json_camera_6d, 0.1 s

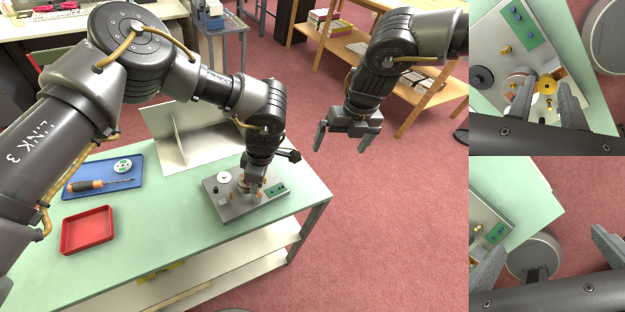R 280 -23 611, 0 65 76, 100 3 -2, 110. L 61 81 649, 0 65 76, -32 72 -62, 31. Base. Camera 649, 0 -66 -76
{"right": {"position": [0.280, -0.023, 0.611], "rotation": [0.037, -0.755, 0.654, 0.999, 0.028, -0.024], "gripper": 0.110}, "left": {"position": [0.061, 0.081, 0.649], "rotation": [0.947, 0.245, -0.209, -0.322, 0.716, -0.619], "gripper": 0.031}, "base": [0.000, 0.000, 0.000]}

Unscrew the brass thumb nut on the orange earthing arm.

{"right": {"position": [0.280, -0.023, 0.610], "rotation": [0.037, -0.755, 0.654, 0.999, 0.028, -0.024], "gripper": 0.110}, "left": {"position": [0.061, 0.081, 0.649], "rotation": [0.665, 0.565, -0.487, -0.746, 0.504, -0.435], "gripper": 0.031}, "base": [0.000, 0.000, 0.000]}
